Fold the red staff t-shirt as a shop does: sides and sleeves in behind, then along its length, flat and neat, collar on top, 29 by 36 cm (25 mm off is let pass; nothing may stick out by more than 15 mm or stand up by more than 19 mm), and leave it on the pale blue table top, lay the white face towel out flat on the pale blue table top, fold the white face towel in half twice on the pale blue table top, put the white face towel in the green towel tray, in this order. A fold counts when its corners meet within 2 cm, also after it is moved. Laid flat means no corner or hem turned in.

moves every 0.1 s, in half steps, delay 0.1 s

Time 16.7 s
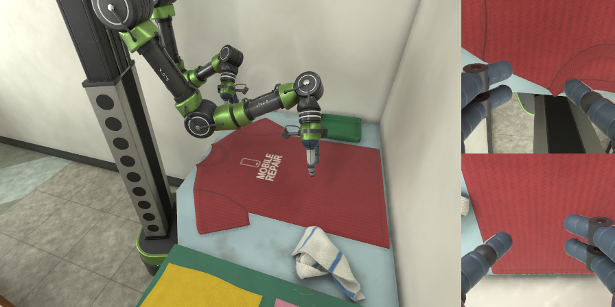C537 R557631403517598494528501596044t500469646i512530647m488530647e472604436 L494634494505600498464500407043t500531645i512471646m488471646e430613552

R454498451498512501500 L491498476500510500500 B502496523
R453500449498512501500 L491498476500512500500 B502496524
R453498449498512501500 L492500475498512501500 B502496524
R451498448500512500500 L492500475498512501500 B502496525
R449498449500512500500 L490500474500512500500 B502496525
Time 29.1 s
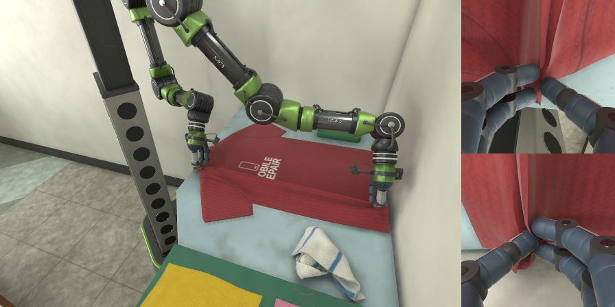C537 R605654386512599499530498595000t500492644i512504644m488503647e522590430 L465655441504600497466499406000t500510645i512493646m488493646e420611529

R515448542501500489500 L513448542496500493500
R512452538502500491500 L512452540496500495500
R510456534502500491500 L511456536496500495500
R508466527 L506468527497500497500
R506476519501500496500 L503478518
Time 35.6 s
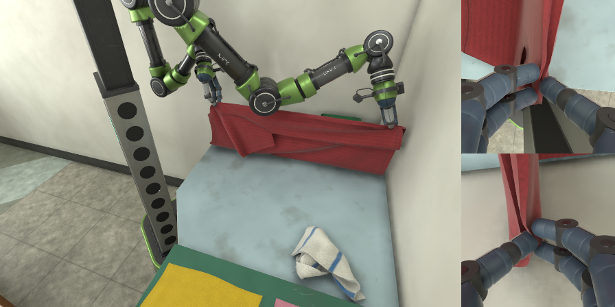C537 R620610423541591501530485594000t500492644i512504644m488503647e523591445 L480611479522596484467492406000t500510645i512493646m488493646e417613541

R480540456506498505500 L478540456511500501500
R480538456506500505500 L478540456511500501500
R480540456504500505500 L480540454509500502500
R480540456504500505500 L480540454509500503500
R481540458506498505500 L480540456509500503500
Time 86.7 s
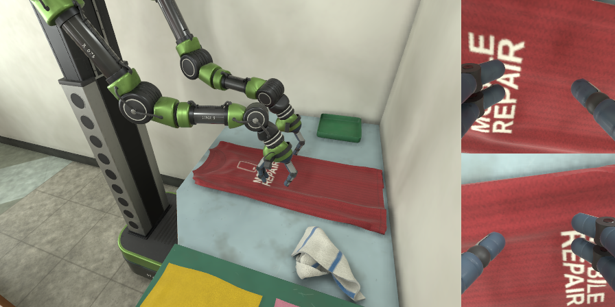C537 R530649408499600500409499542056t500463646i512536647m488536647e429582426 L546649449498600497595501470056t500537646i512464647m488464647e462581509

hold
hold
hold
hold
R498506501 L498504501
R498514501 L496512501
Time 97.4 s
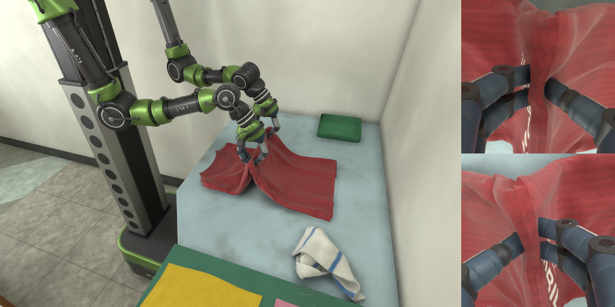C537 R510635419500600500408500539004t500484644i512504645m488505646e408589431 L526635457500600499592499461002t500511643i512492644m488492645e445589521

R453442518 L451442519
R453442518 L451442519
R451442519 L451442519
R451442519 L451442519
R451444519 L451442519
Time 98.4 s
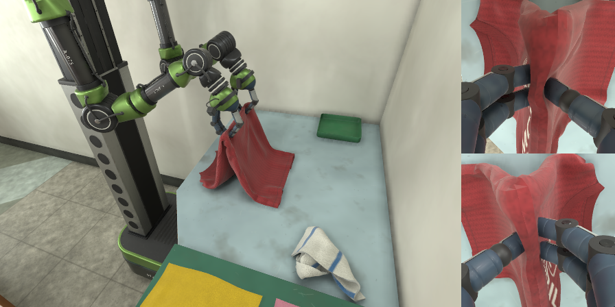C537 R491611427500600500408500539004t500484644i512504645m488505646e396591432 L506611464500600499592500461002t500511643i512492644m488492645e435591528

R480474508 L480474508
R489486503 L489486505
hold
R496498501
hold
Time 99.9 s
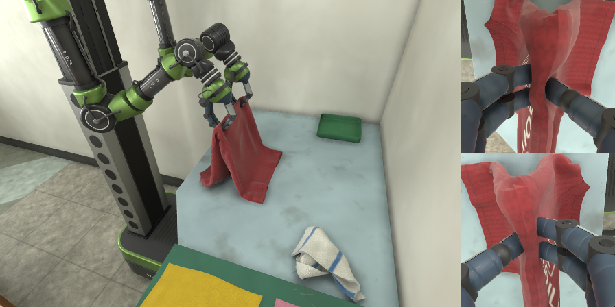C537 R487606428500600500408500539004t500484644i512504645m488505646e394591432 L502606466500600500592500461002t500511643i512492644m488492645e434591529

hold
hold
hold
hold
hold
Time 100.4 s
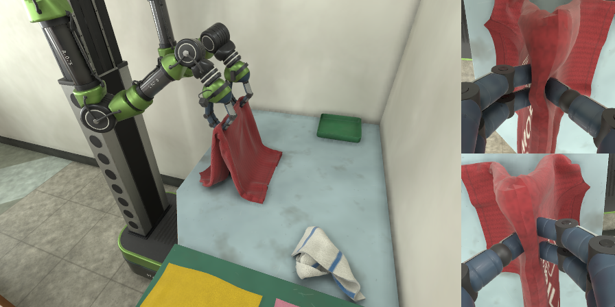C537 R487606428500600500408500539004t500484644i512504645m488505646e394591432 L502606466500600500592500461002t500511643i512492644m488492645e434591529

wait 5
R494494502 L492494502
R489488505 L489488503
R480478508 L480478508
R472470513 L472470511
R465460515 L463460515
R459452517 L457452517
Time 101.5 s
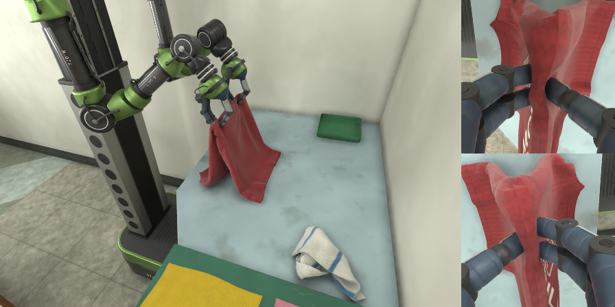C537 R484603430500600500408500539004t500484644i512504645m488505646e394591432 L499603467500600499592500461002t500511643i512492644m488492645e433591530

R458448515 L459446517
R468446512 L468446512
R496458501 L498456501
R528470489 L528470489
R552484480 L552484480
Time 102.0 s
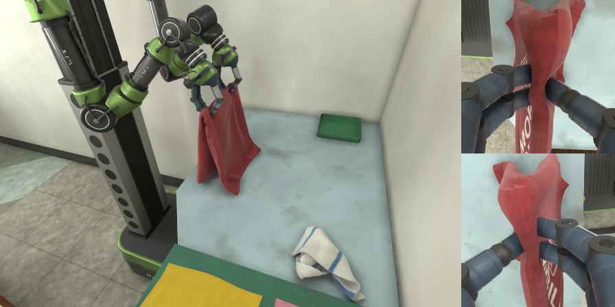C537 R478593432500600500408500539004t500484644i512504645m488505646e394591432 L494593469500600499592499461002t500511643i512492644m488492645e434591529

R561492475 L562494477
R563496475 L564498477
R561498475 L561498475
R556498479 L556496479
R551498481 L551496481
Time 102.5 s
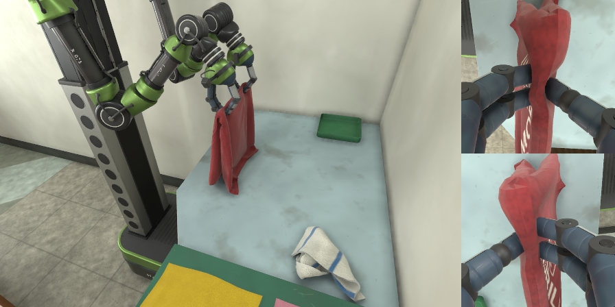C537 R491592427499600500408499539004t500484644i512504645m488505646e406589432 L507592464500600500592500461002t500511643i512492644m488492645e442589521

R537498485 L538498487
R524498491 L526498490
R513498496
hold
L498498501
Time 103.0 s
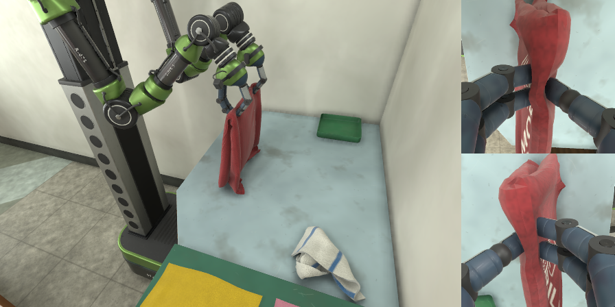C537 R498592424499600500408499539004t500484644i512504645m488505646e413588431 L514592461500600500592500461002t500511643i512492644m488492645e448588517

hold
hold
hold
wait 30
R502496499 L502496499
R507492496 L508492498
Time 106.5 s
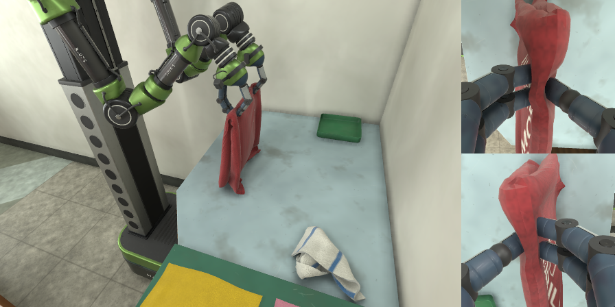C537 R498592424500600500408500539004t500484644i512504645m488505646e413588431 L514592461500600500592500461002t500511643i512492644m488492645e448588517

R517486493 L517486493
R526480490 L528480489
R540480486 L540480486
R547484482 L549484483
R552490478 L552490480
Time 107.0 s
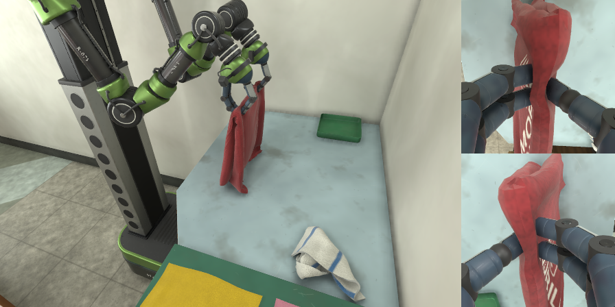C537 R503589422500600500408500539004t500484644i512504645m488505646e418586431 L518589460500600500592500461002t500511643i512492644m488492645e452586513

R554496477 L554496477
R551500481 L551498481
R545500482 L543500483
R534500488 L532500488
R522500491 L520500492
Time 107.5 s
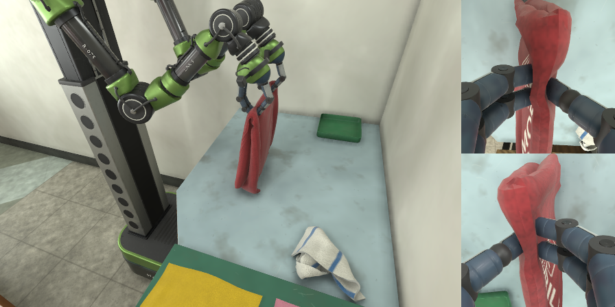C537 R514589418499600500408499539004t500484644i512504645m488505646e427583429 L529589455500600500592500461002t500511643i512492644m488492645e459582508

hold
L504498499
hold
hold
hold
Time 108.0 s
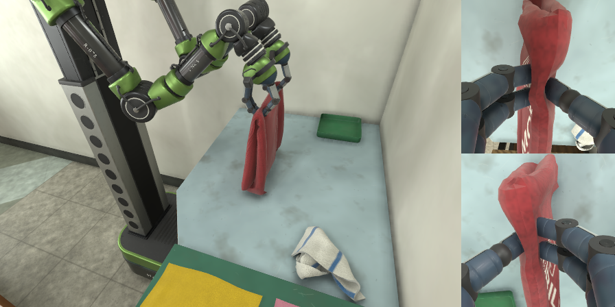C537 R517589416499600500408500539004t500484644i512504645m488505646e430582429 L532589454500600500592500461002t500511643i512492644m488492645e461581507

hold
hold
hold
hold
hold
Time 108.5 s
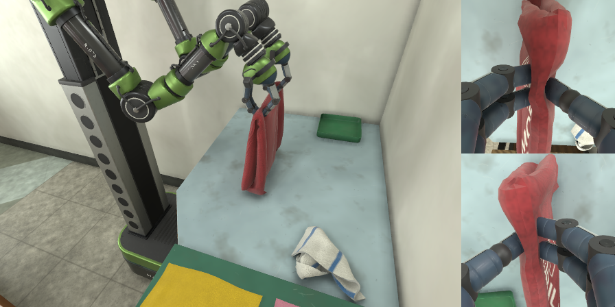C537 R517589416500600500408500539004t500484644i512504645m488505646e430582429 L533589454500600500592500461002t500511643i512492644m488492645e461581507

hold
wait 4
R500496500 L498496501
R502492499 L500494500
R504488499 L504488499
R508484498 L510484497
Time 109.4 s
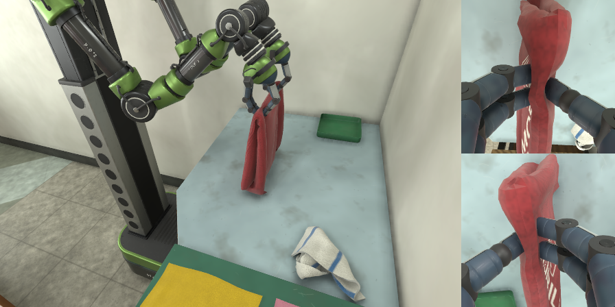C537 R517589416500600500408500539004t500484644i512504645m488505646e430582429 L533588454500600500592500461002t500511643i512492644m488492645e461581507

R513482494 L515482495
R519482492 L519484492
R520488492 L520490492
R520494492 L519494492
R517498493 L515498493
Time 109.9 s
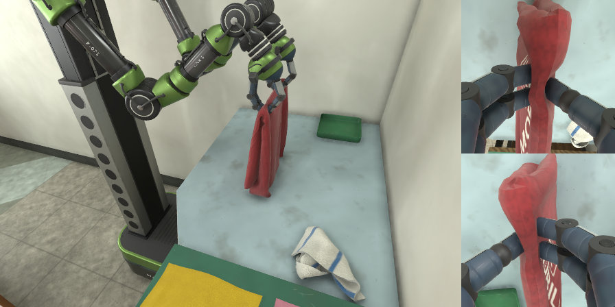C537 R521586415499600500408499539004t500484644i512504645m488505646e434579428 L537586452500600500592500461002t500511643i512492644m488492645e465579505

L510498497
R504498499 L504498499
hold
L498498501
hold
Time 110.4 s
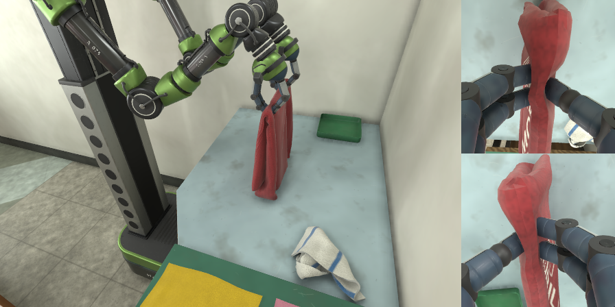C537 R523586414499600500408499539004t500484644i512504645m488505646e436578427 L538586452500600500592500461002t500511643i512492644m488492645e466578504

hold
hold
hold
hold
hold
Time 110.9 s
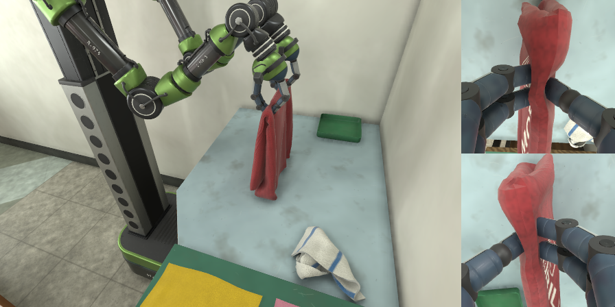C537 R523586414499600500408500539004t500484644i512504645m488505646e436578427 L539586452500600500592500461002t500511643i512492644m488492645e466578504

hold
hold
hold
hold
hold
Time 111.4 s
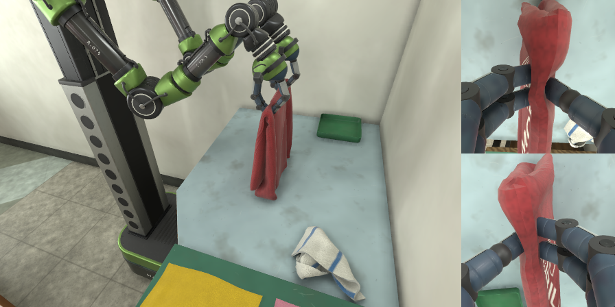C537 R523586414500600500408500539004t500484644i512504645m488505646e436578427 L539586452500600500592500461002t500511643i512492644m488492645e466578504

hold
hold
hold
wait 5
R496496501 L496494501
R494492502 L494492502
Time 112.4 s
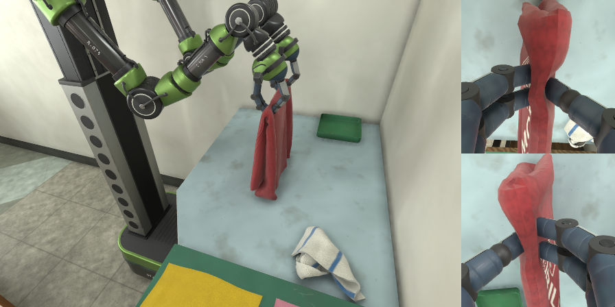C537 R523586414500600500408500539004t500484644i512504645m488505646e436578427 L539586452500600500592500461002t500511643i512492644m488492645e466578504

R490484503 L490484503
R485478507 L485478507
R481470508 L481470508
R480466508 L480466508
R481466508 L481466508
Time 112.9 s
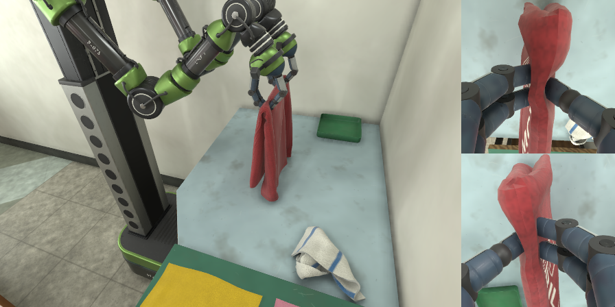C537 R521582415500600500408500539004t500484644i512504645m488505646e436578428 L536582452500600500592500461002t500511643i512492644m488492645e466578504

R483470507 L483468507
R485476507 L487476506
R489484503 L489482505
R492490502
hold
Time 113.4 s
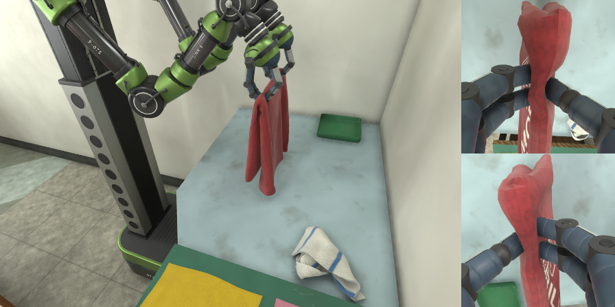C537 R518577416500600500408500539004t500484644i512504645m488505646e437578428 L534577454500600499592500461002t500511643i512492644m488492645e467577503

hold
hold
L498498501
hold
hold
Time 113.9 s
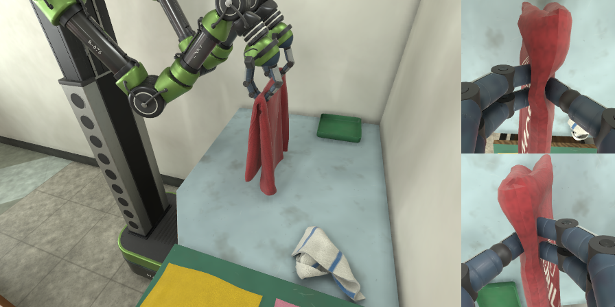C537 R518577416500600500408500539004t500484644i512504645m488505646e437578428 L534577454500600500592500461002t500511643i512492644m488492645e467577503

hold
hold
hold
hold
hold
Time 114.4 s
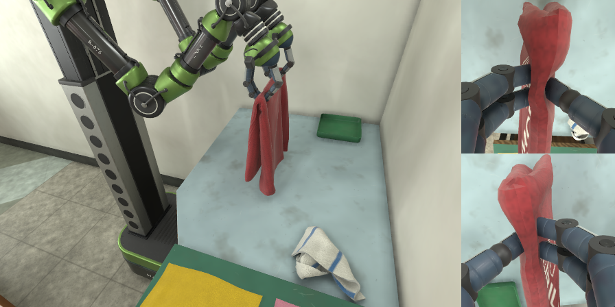C537 R518577416500600500408500539004t500484644i512504645m488505646e437578428 L534577454500600500592500461002t500511643i512492644m488492645e467577503

hold
hold
R496498501 L496498501
R495498504 L492498502
R489498505 L489498503
R485498507 L485498507
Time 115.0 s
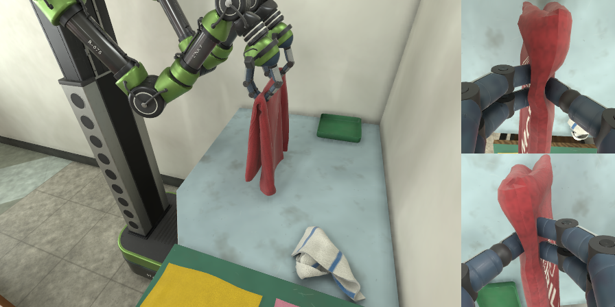C537 R518577416500600500408500539004t500484644i512504645m488505646e437578428 L534577454500600500592500461002t500511643i512492644m488492645e467577503

R480498508 L480498508
R474498510 L474498510
R468498512 L470498511
R464498513 L465498515
R461498516 L461500516
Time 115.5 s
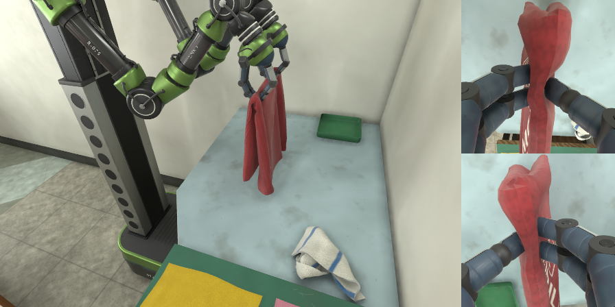C537 R514577418500600500408500539004t500484644i512504645m488505646e434579429 L530577455500600499592500461002t500511643i512492644m488492645e464579504

R459498517 L457500517
R457500517 L457498515
R455500518 L457498517
R457498517 L457498517
R457500517 L455500518
